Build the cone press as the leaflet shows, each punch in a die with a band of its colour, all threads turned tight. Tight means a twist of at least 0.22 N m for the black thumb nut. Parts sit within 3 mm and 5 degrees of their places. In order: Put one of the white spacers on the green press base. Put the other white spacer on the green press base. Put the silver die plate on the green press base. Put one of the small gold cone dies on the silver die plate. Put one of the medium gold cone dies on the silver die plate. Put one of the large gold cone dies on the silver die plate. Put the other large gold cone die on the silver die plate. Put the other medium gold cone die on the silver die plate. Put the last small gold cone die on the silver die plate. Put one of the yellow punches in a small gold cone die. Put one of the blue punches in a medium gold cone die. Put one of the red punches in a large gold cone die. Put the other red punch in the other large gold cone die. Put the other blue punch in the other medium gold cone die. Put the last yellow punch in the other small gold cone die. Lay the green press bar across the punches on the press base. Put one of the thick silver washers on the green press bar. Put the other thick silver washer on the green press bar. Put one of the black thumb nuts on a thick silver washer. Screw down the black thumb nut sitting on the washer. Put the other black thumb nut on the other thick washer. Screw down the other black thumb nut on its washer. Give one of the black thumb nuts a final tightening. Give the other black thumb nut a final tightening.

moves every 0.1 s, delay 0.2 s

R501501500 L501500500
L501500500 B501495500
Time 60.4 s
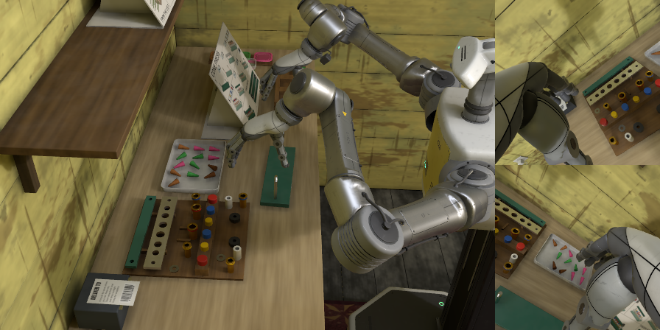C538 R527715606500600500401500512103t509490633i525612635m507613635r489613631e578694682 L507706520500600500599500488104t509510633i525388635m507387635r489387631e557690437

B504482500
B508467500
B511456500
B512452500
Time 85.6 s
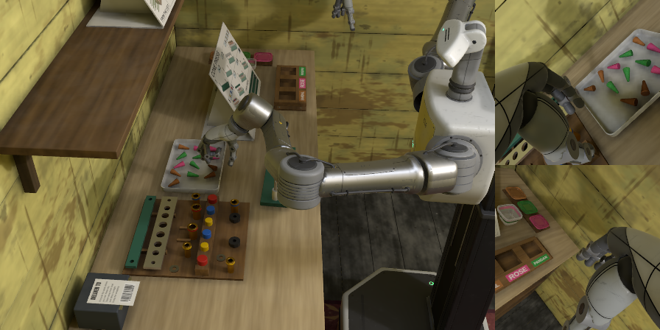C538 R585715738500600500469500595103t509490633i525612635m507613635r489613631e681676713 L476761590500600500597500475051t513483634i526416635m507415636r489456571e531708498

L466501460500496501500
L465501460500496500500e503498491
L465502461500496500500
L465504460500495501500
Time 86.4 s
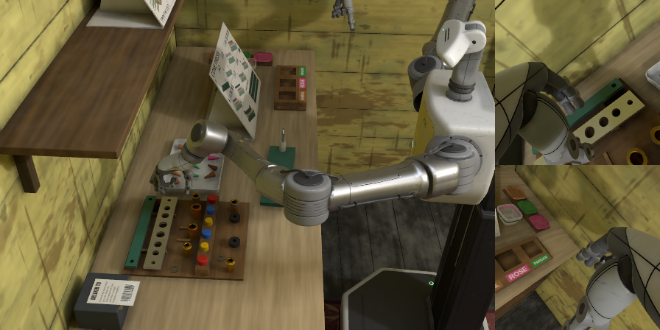C538 R585715738500600500469500595103t509490633i525612635m507613635r489613631e681676713 L446763557500600500599500487051t513483634i526416635m507415636r489456571e534710488

L491532488500497501500
L498523495500498500500
L501513499
hold
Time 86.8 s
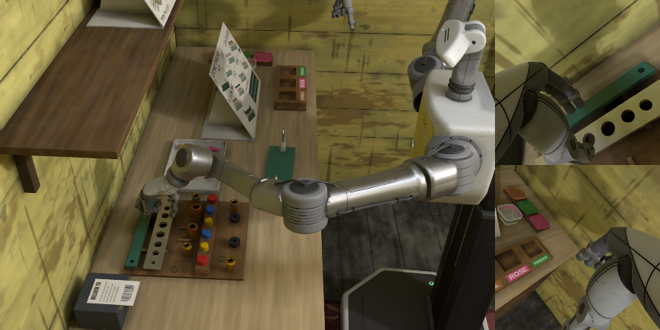C538 R585715738500600500469500595103t509490633i525612635m507613635r489613631e681676713 L438776547500600500600500493051t513483634i526416635m507415636r489456571e533717489

L501501499
hold
L501502499
L501507499
L501514499
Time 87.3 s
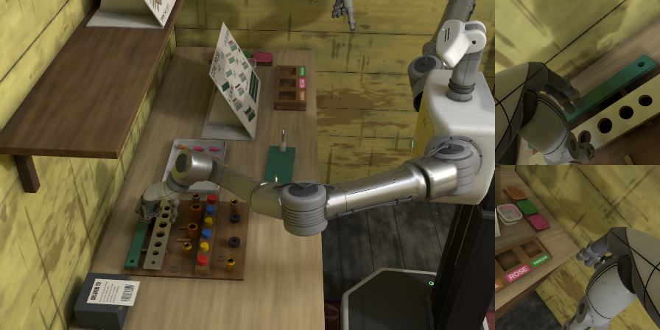C538 R585715738500600500469500595103t509490633i525612635m507613635r489613631e681676713 L438779547500600500600500494051t513483634i526416635m507415636r489456571e533719490

L501520499
L501522499
L501519500
L501514500
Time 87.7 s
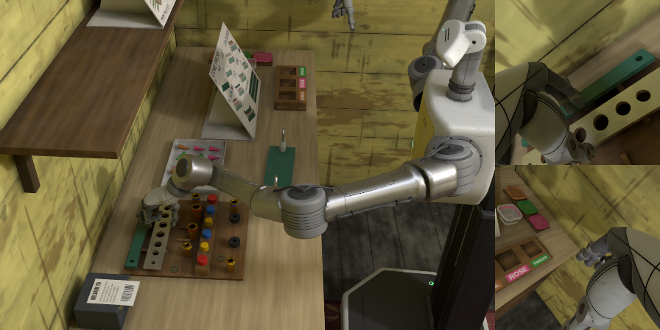C538 R585715738500600500469500595103t509490633i525612635m507613635r489613631e681676713 L438785547501600500600499494051t513483634i526416635m507415636r489456571e533723491

hold
L501504498
hold
Lm500498501
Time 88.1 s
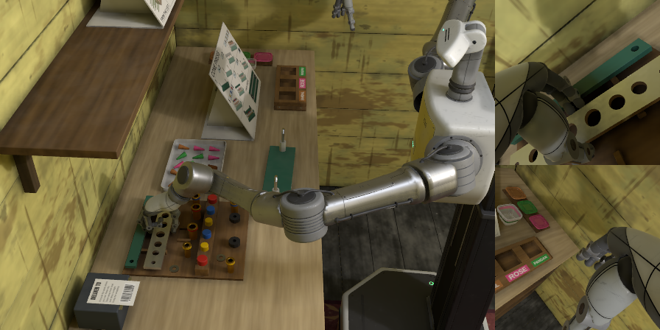C538 R585715738500600500469500595103t509490633i525612635m507613635r489613631e681676713 L438789548500600500600500494051t513483634i526416635m507417635r489456571e533726491

hold
Lm500497501
hold
Lt500498500i500502500m500501500
L501503499t501494500i500505500m500505500
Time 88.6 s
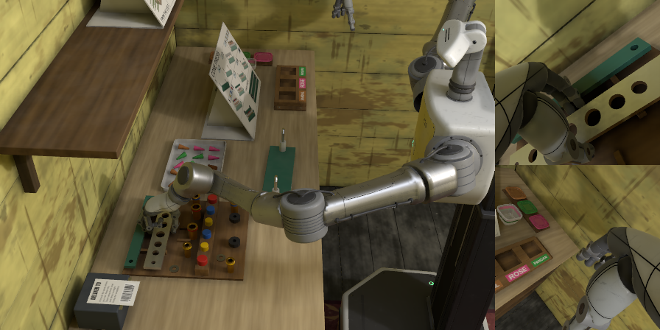C538 R585715738500600500469500595103t509490633i525612635m507613635r489613631e680676713 L438789547500600500600500494051t513483634i526416635m507416636r489456571e533726491

Li500505500
Lt501495500i500505500m500505500
Lt500494499i500503500m500503499
Lt502481496i499508498m499508497r500500498
Lt503469492i498514497m499513496r500500497
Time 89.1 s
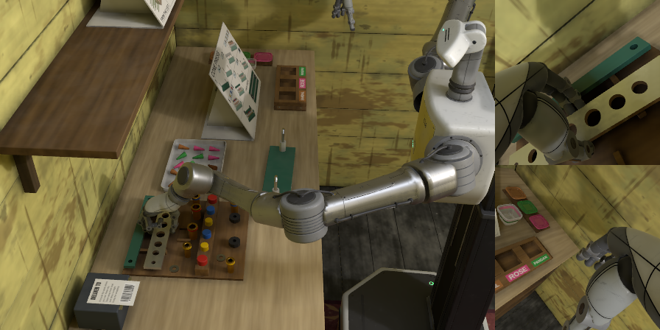C538 R585715738500600500469500595103t509490633i525612635m507613635r489613631e680676713 L438790547500600500600500494045t513480634i526419636m507419635r489456571e533726491

Lt503466490i498516496m499515495r500500497
Lt503466489i498517496m500516495r500500497
Lt503467490r500500497
L501499499t503467490r500500497
L501491499t503467490r500500497
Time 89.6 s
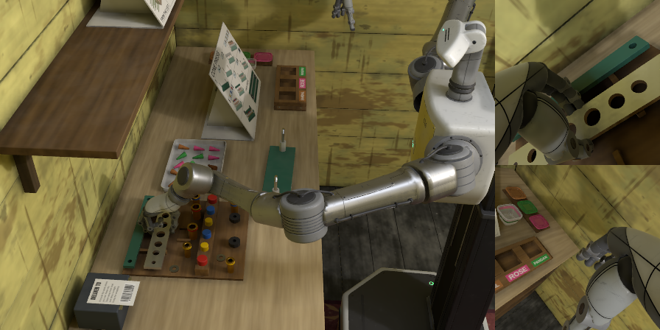C538 R585715738500600500469500595103t509490633i525612635m507613635r489613631e681676713 L438790547500600500600500494042t514478634i525420635m507420635r489456567e533726491

L501480499t503467490r500499497
L503464500t503467490m499516495r500499497e499477498
L506454503t503467490r500499497e501471497
L516455510t503467490r500499498e502473494
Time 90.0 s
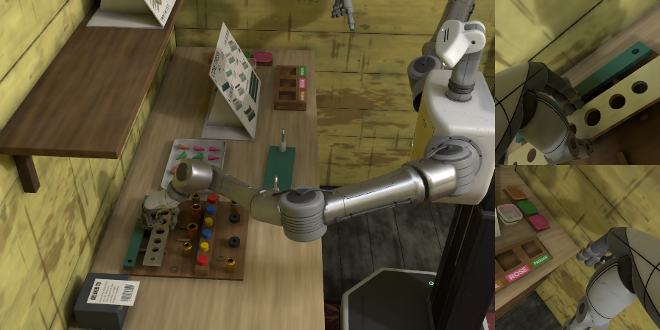C538 R585715738500600500469500595103t509490633i525612635m507613635r489613631e681676713 L438782548500600500600500494042t514478634i525420635m507420635r489455563e533721490

L526462518500501500500t503467490e502477495
L534473525t503467490r500499499e502483496
L539482529500501500500t502467490e501486499
L542491531t502467490e500490502
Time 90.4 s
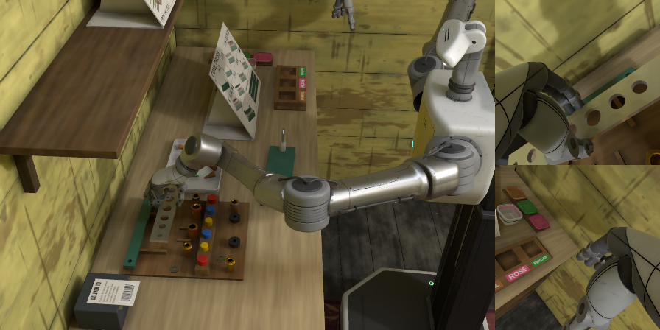C538 R585715738500600500469500595103t509490633i525612635m507613635r489613631e681676713 L447766555499600500600501493042t514478634i525420635m507420635r489454561e534711487

L543495532501501499500t502467489
L543497532501502499500t502467489
L543498532t502467490
L544499532t502467490
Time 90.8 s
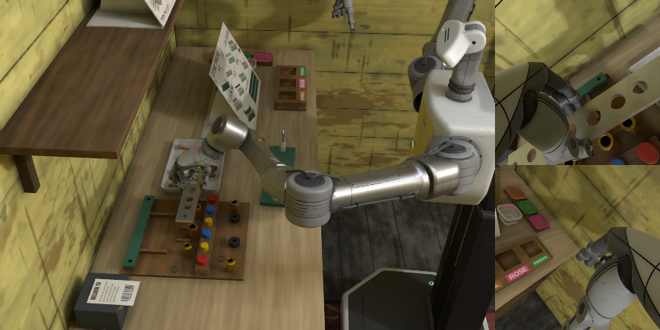C538 R585715738500600500469500595103t509490633i525612635m507613635r489613631e681676713 L464763568499600500600501492042t514478634i525420635m507420635r489454560e534709487

L544499533t502467490
L544499533500501499500t502467490e494495520
L543498532t502467490e494493522
L543498532500502500500t502467490e494495525
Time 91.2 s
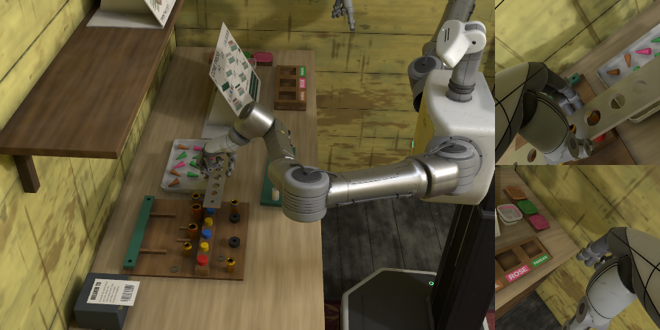C538 R585715738500600500469500595103t509490633i525612635m507613635r489613631e680676713 L480762581499600500600501491042t514478634i525420635m507420635r489454560e533709491

L543499532t502467490e494496528
L543498532t502467490
L543498532500501499500t502467490
L543500531t502467490
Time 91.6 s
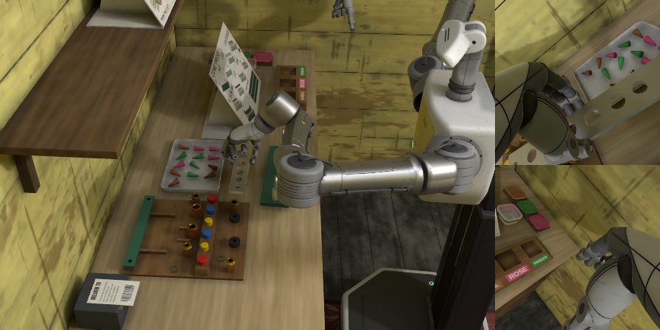C538 R585715738500600500469500595103t509490633i525612635m507613635r489613631e680676713 L498761595499600500599501490042t514478634i525420635m507420635r489454560e530707500

L543501531t502467490
L541504530500501500500t502467490i499517496
L536506527t502467490e499501535
L526510519500501499500t501467490e500503526
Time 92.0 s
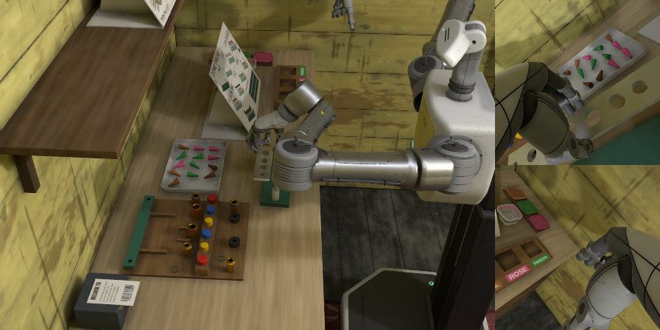C538 R585715738500600500469500595103t509490633i525612635m507613635r489613631e680676713 L516762609500600500599501489042t514478634i525420635m507420635r489454560e528707515

L515512510500501499500t501467490e500503514
L506509502t501467490
Lt501467490
L501500499t501467490
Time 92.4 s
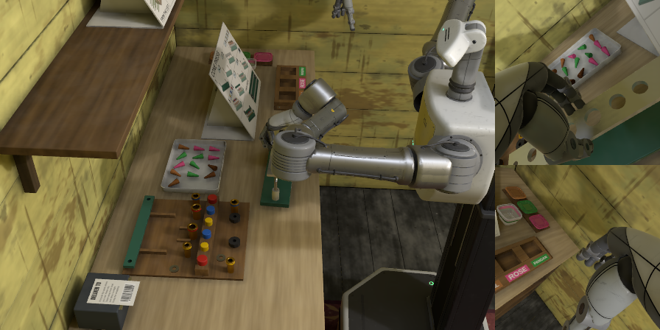C538 R585715738500600500469500595103t509490633i525612635m507613635r489613631e680676713 L525766616500600500599500487042t514478634i526420635m507420635r489454560e528709526

Lt501467490
L501500499t501467490
L501503498t501467490
L501506498500499500500t501467490
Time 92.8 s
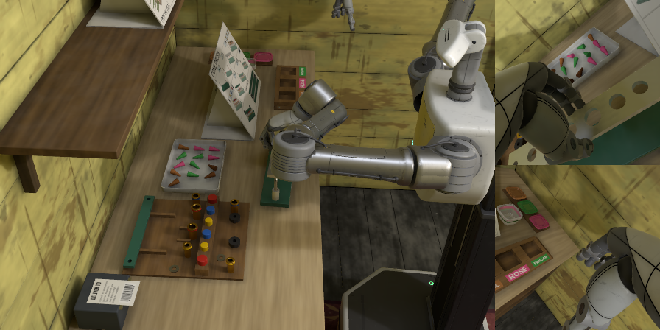C538 R585715738500600500469500595103t509490633i525612635m507613635r489613631e680676713 L525766616500600500599500487042t514478634i526420635m507420635r489454560e528710526

L501507498t501467490
L501507499t501467490
L501511499t501467490
L501516499t501467490
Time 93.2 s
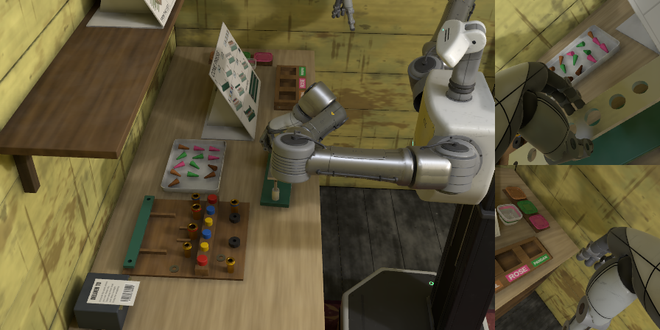C538 R585715738500600500469500595103t509490633i525612635m507613635r489613631e680676713 L525769616500600500599500488042t514478634i526420635m507420635r489454560e528711526

L501520499t501467490
L501521499t501467490
L501518499t501467490
L501514498t501467490
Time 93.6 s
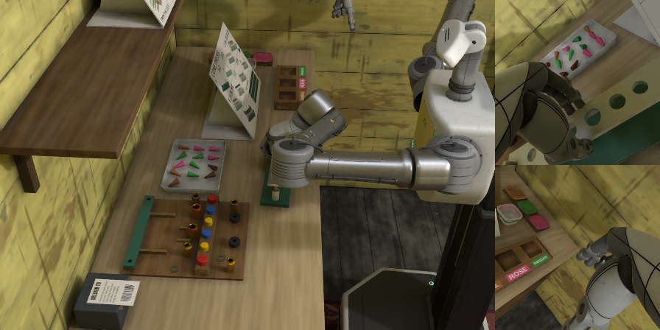C538 R585715738500600500469500595103t509490633i525612635m507613635r489613631e680676713 L525776616500600500599500488042t514478634i526420635m507420635r489454560e528715527

L501508499t501467490
Lt501467490
Lt501467490
Lt501467490
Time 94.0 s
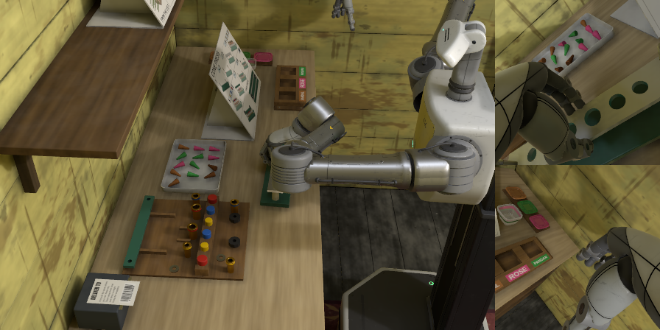C538 R585715738500600500469500595103t509490633i525612635m507613635r489613631e680676713 L525781616500600500599500488042t514478634i526420635m507420635r489454560e528720527

L501500498t501475494i498513498m499512497
Lt500491498i499504499m500504499
L501501499t500501500i500499500m500499500
hold
L501499499i500499500m500499500
L501491499t500500499i500499500e500488499
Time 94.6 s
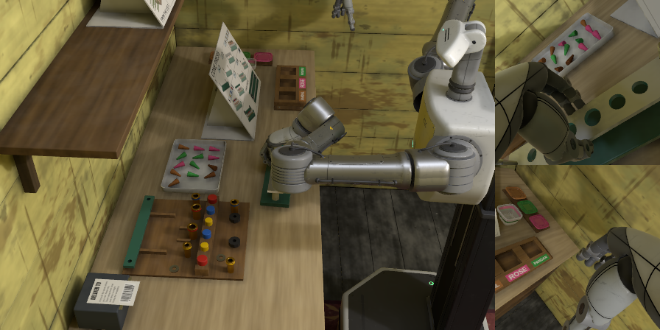C538 R585715738500600500469500595103t509490633i525612635m507613635r489613631e680676713 L525781616500600500599500488045t514480634i526419635m507418635r489454560e528720527

L500480497t500502500i500497500m500497500
L497471488t499507500i500494500m500494500r500501503
L493469476t499505500i500496500m500496500r500502506
L487477461i500499500m500499500r500502508
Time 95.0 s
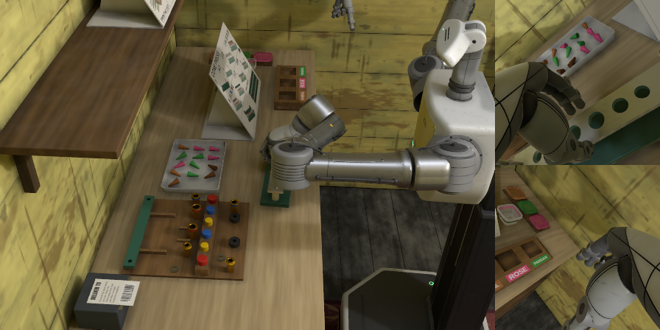C538 R585715738500600500469500595103t509490633i525612635m507613635r489613631e680676713 L525775615500600500599500488049t513481634i526416635m507416635r489454560e528714524

L483487451r500502507
L482495446t500499500r500501505e507493443
L482499446e511494445
L482500447e514494444
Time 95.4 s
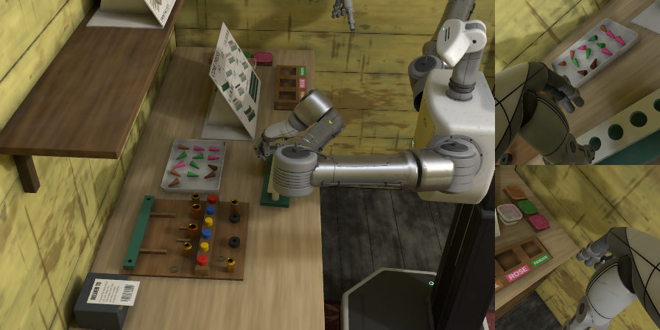C538 R585715738500600500469500595103t509490633i525612635m507613635r489613631e680676713 L520767602500600500599500488055t513485634i526414635m507414635r489456568e529711510

L482501447r500500501e518495446
L481500446e522494446
L481501446e525495448
L481500447e527493451
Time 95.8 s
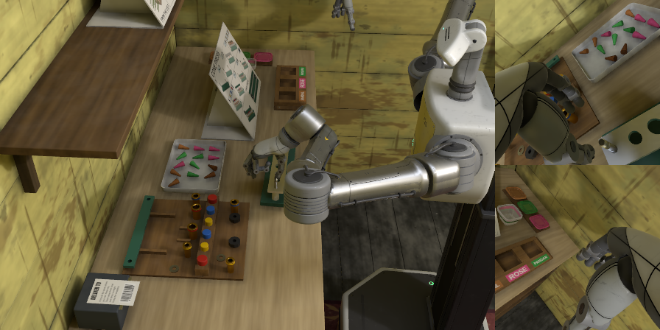C538 R585715738500600500469500595103t509490633i525612635m507613635r489613631e680677713 L511767576500600500599500488054t513484634i526414635m507414635r489457571e537709480

L482501447
L482501446
L482501446
L482501447
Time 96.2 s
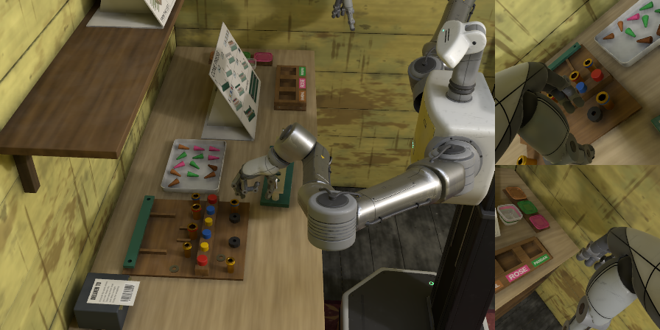C538 R585715738500600500469500595103t509490633i525612635m507613635r489613631e680677713 L504766557500600500599500488054t513484634i526414635m507414635r489457571e547707465

L482501447e531492470
L481502446500500501500e530490475
L482505448e528492478
L484512452
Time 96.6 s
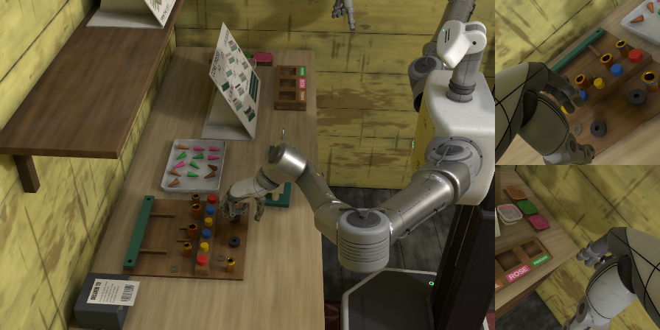C538 R585715738500600500469500595103t509490633i525612635m507613635r489613631e680676713 L496767534501600500599500488054t513484634i526414635m507414635r489457571e560705450

L486518459500500500500
L492522475
L498521491
L501514500
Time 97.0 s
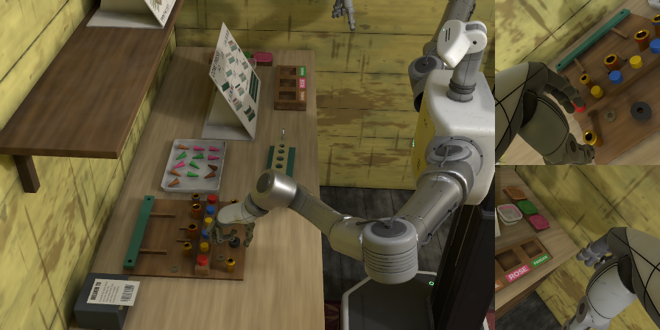C538 R585715738500600500469500595103t509490633i525612635m507613635r489613631e680676713 L489771514500600500599500487054t513484634i526414635m507414635r489457571e571704442

hold
hold
hold
Lt500497500i499504500m499504500
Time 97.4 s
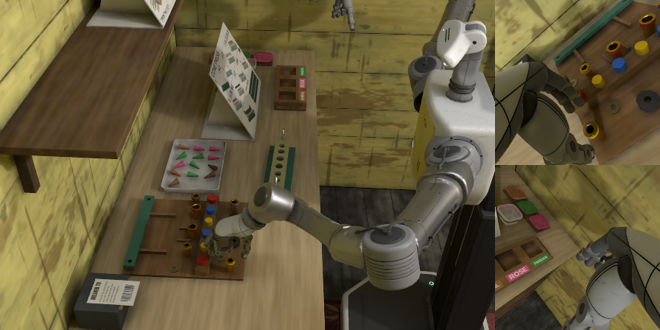C538 R585715738500600500469500595103t509490633i525612635m507613635r489613631e680676713 L488777512500600500599500488054t513484634i526414635m507414635r489457571e571707442

L500501500t501495500i499505500m499505500
L500502500i500505500m500505500
Lt501496500i500505500m500505500
L501502500t501497500i500505500m500505500
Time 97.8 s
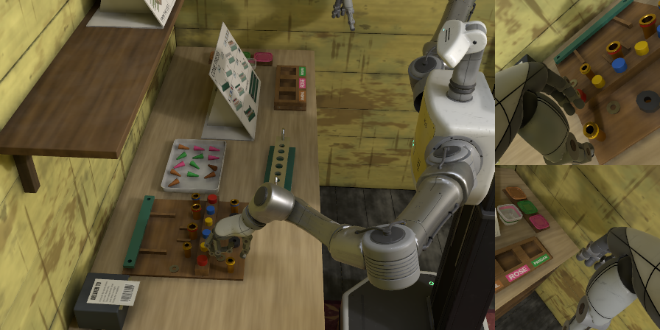C538 R585715738500600500469500595103t509490633i525612635m507613635r489613631e680676713 L488777512500600500599500488047t513481634i525418635m506418635r489457571e571707442

L501503500t500497500i500505500m500505500
L501507499t500497500i500505500m500505500
L501510499t501497500i500505500m500505500
L501513499t501497500i500505500m500505500
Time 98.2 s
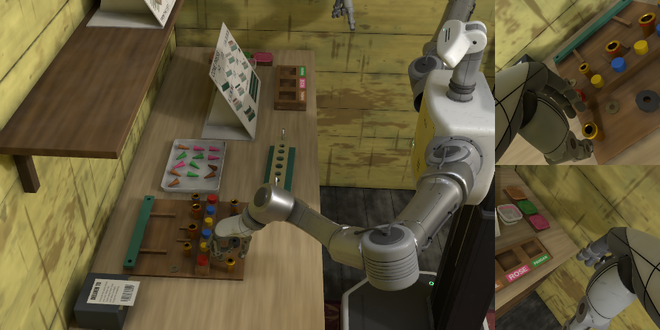C538 R585715738500600500469500595103t509490633i525612635m507613635r489613631e680676713 L488778512500600500599500488038t514478634i526424635m507424635r489457571e570707442

L501514499t501496500i500505500m500505500
L501511500i500505500m500505500
L501507500t501497500i500505500m500505500
Lt501497500i500505500m500505500
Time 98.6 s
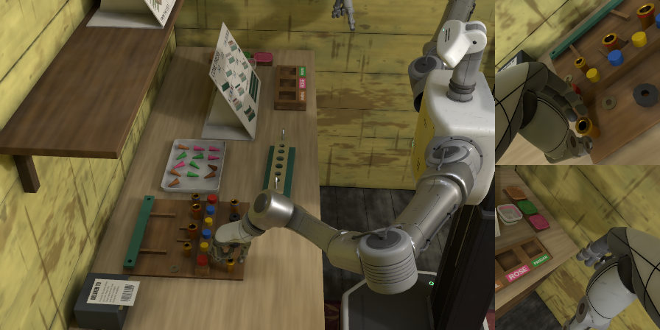C538 R585715738500600500469500595103t509490633i525612635m507613635r489613631e680676713 L488783512500600500599500488028t515474634i526430635m507430635r489457571e570710442

Lt501496501i500505500m500505500
Li500505500m500505500
Lt500501500m500501500
Lt500494499i499502499m500502499r500500499
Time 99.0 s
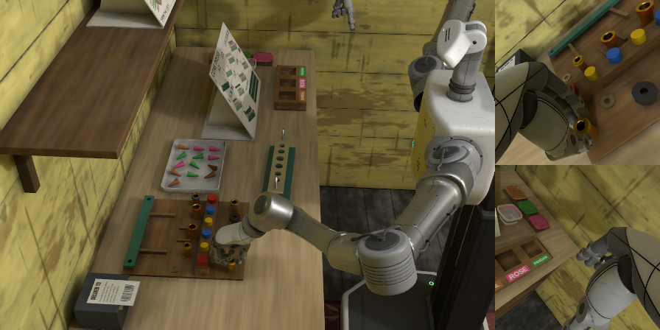C538 R585715738500600500469500595103t509490633i525612635m507613635r489613631e680676713 L488784512500600500599500488019t515471634i526435636m507435636r489457571e569711442

Lt501488497i499504498m500504498r500500497
Lt501485496i499504498m500505497
L501498499t501490497m500504498r500500497
L501490500t501489497i499507498m500506497r500500497
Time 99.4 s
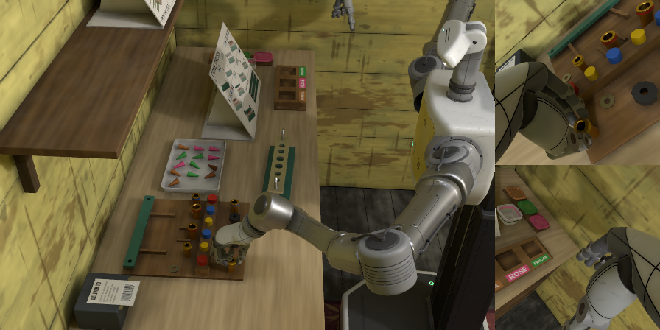C538 R585715738500600500469500595103t509490633i525612635m507613635r489613631e680676713 L488784512500600500599500488017t515470634i526436635m507436636r489457569e569711442

L501480500t501490498i499508498r500500497
L501467500t501489498r500500497e503479501
L502457502t501488497m499507498r500499497e504474501
L507456514t501485496i498507498r500499497e500479503
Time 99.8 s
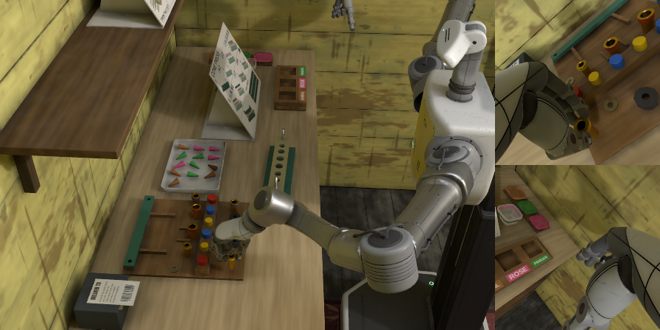C538 R585715738500600500469500595103t509490633i525612635m507613635r489613631e680676713 L488776512500600500599500488017t515470634i526437636m507437635r489457565e571706442

L513462526t501484496i498508498r500499497e493484508
L517473537t501485496i498508497m500507497e486489512
L519483543t501485496i498509497r500499498e479493518
L520490547t501486496
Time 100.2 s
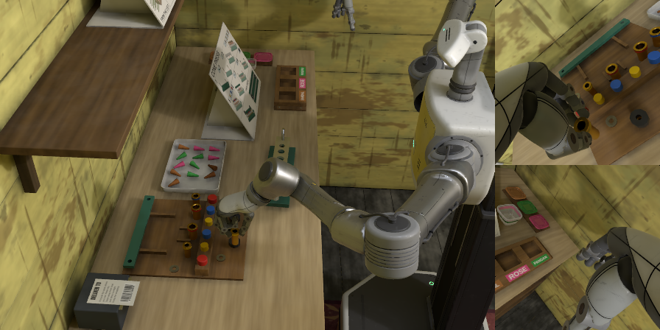C538 R585715738500600500469500595103t509490633i525612635m507613635r489613631e680676713 L493760522500600500599500488016t515469634i526436636m506437636r489456562e569699445

L521494547t501485496r500498499
L522497548t501485496
L522498548t501485496
L521497547t501485496e470497536
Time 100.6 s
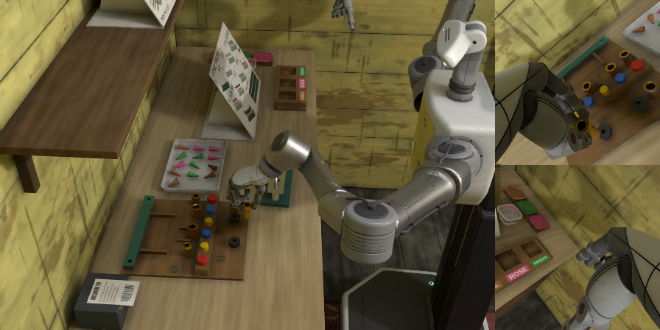C538 R585715738500600500469500595103t509490633i525612635m507613635r489613631e680676713 L500757540500600500599500488016t515469634i526436636m507437636r489454560e560699451

L522498547t501485496e471496538
L522497547t501485496e472496541
L522498547t501485496e473498545
L522499547t501485496e475497547
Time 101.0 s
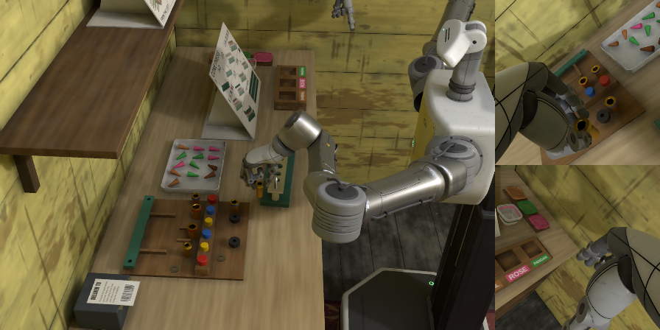C538 R585715738500600500469500595103t509490633i525612635m507613635r489613631e680676713 L509755560500600500599500488016t515469634i526436636m507437636r489453560e547699466

L522500547t501485496e478496549
L521502546t501485496e481498551
L520507544t501485496e484501551
L515520532t501485496
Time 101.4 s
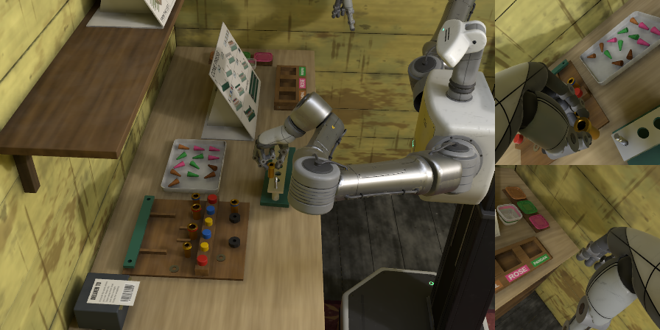C538 R585715738500600500469500595103t509490633i525612635m507613635r489613631e680676713 L517755581500600500599500488016t515469634i526436636m507437636r489453560e536699485

L509531517t501485496
L504531505t501485496
L502523500t501485496
L501513499t501485496
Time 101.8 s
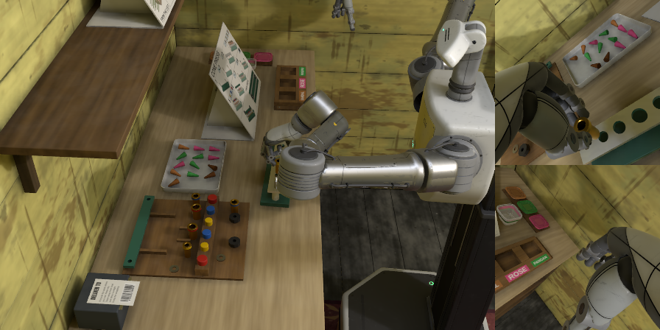C538 R585715738500600500469500595103t509490633i525612635m507613635r489613631e680677713 L522765593500600500599500488016t515469634i526436636m507437636r489453560e530706502

Lt501485496
Lt501485496
Lt501485496
Lt501485496
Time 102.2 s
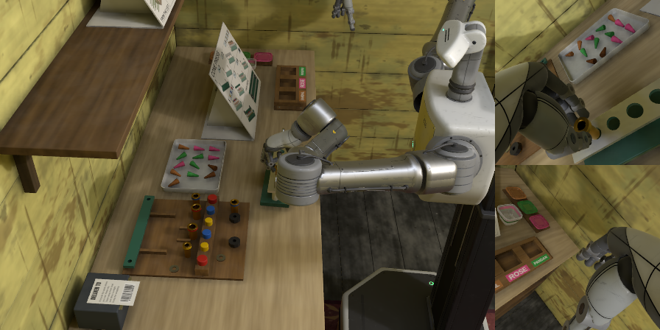C538 R585715738500600500469500595103t509490633i525612635m507613635r489613631e680677713 L522769593500600500599500488016t515469634i526436636m507437636r489453560e530708503

Lt501485496
Lt501485496
L501500498t501485496
Lt501485496
Lt501485496
Lt501485496
Lt501485496
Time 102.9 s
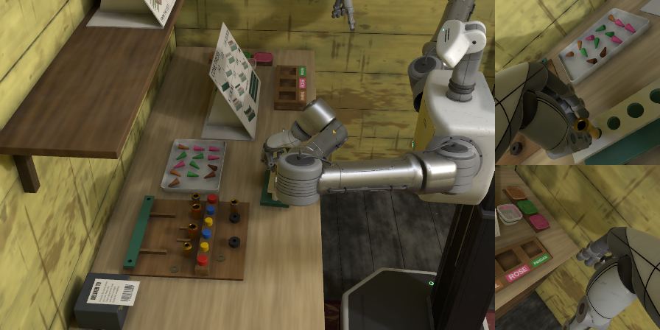C538 R585715738500600500469500595103t509490633i525612635m507613635r489613631e680677713 L522768593500600500599500488016t515469634i526436636m507437636r489453560e530708502

L500502499501500500500t501485496
L499505498502500500500t501485496
L498508498503500500500t501485496
L499508498t501485496
L500509499t501485496
L501513499t501485496
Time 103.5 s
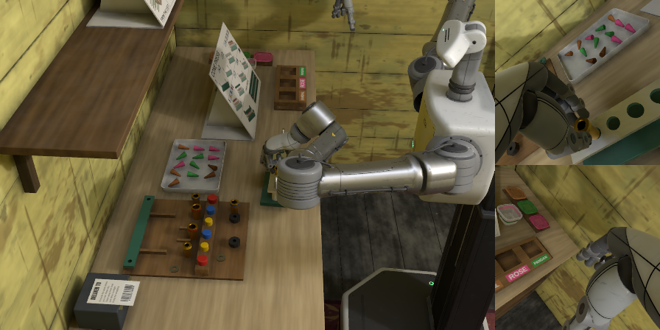C538 R585715738500600500469500595103t509490633i525612635m507613635r489613631e680677713 L521771593500600503599500488016t515469634i526436636m507437636r489453560e530711500

L501515499t501485496e500506503
L501514499t501485496
L501510499t501485496
Lt501485496
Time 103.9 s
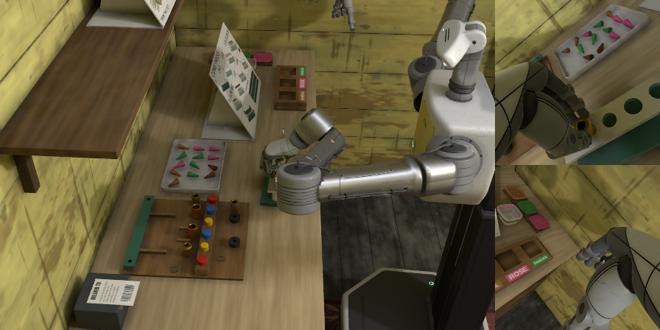C538 R585715738500600500469500595103t509490633i525612635m507613635r489613631e680676713 L521775593500600503599500487016t515469634i526436636m507437636r489453560e530714501

L501501499t501485496m499506497
Lt501485496
Lt501485496
L501501499t500493498i499505498m500503499
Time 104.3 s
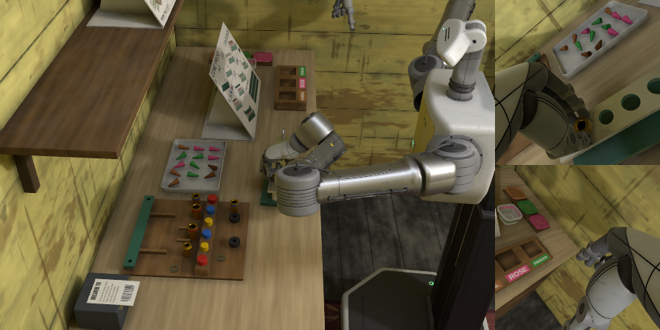C538 R585715738500600500469500595103t509490633i525612635m507613635r489613631e680676713 L521778593500600503599500488016t515469634i526436636m507437636r489453560e530715501

Lt500501500i501500500m501500500
L500502499i500499500m501499500
hold
L501497499t500500499i499499500m500499500
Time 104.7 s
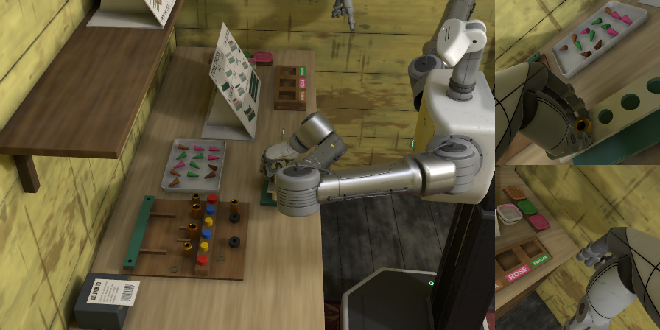C538 R585715738500600500469500595103t509490633i525612635m507613635r489613631e680676713 L522778593500600503599500488018t515471634i526436636m507436636r489453560e530716501

L501488499t500501500i500498500m500498500
L498478497t499504500i500495500m500495500
L494469494t499507500i500489499m500489499r500502505
L484471487t499509500i500488500m500487500r500503507
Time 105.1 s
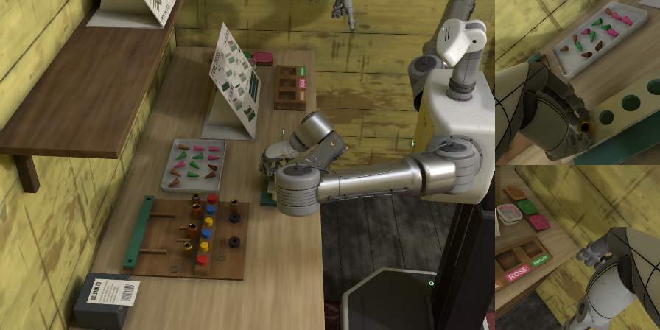C538 R585715738500600500469500595103t509490633i525612635m507613635r489613631e680676713 L521776593500600503599500487020t515471634i526435636m507435636r489453560e530714501

L472482479499500500500i500490500m500489500r500503507e508481477
L463492473t499503500i500495500r500501506e510486473
L460497471499500500500t500499500m500498500r500500504e510493473
L460501471
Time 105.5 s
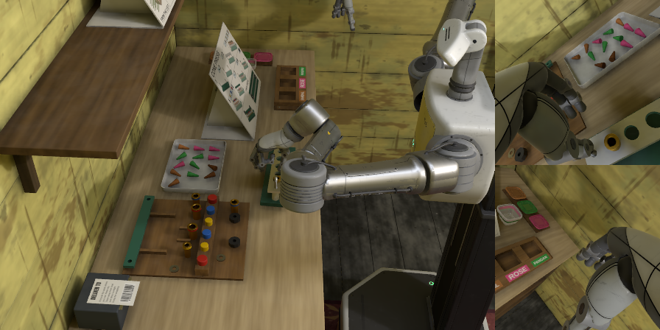C538 R585715738500600500469500595103t509490633i525612635m507613635r489613631e680676713 L515765588500600502599500487041t514479634i526422636m507422635r489456567e532706494

L461505471499500501500
L466513475r500500501
L475524481
L485527488
